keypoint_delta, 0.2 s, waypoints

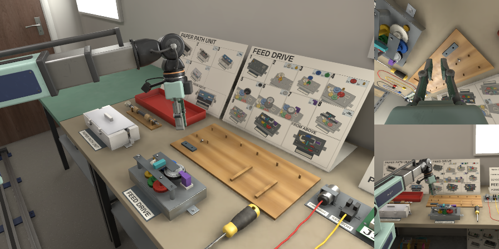R -35 399 702, 9 97 -21, 19 19 96, 19. Base. Camera 512, -2 50 87, 100 4 0

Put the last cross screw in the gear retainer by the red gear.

R532504499466512543499499541 B500500500
